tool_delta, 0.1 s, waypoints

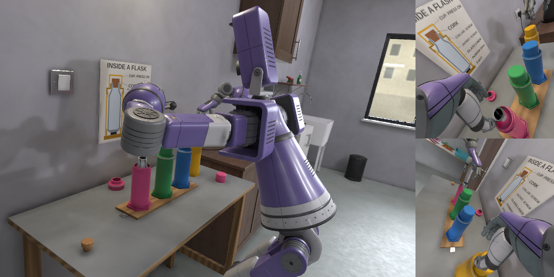R 15 275 1355, 0 100 0, -89 0 -45, 47, tips 15 16 124, 24 78 125, 6 78 125, -10 41 66. L -211 291 976, 0 100 -1, 48 0 -88, 49, tips 15 -15 124, 24 -79 126, 6 -78 125, -10 -40 66. Base. Camera 571, 3 24 97, 99 -13 0

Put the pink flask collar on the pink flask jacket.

R502502499500500501499t500501500i500499500m500499500r500500499 L497501500500500500501t500499500i500500500m500500500r500500500 B503542500
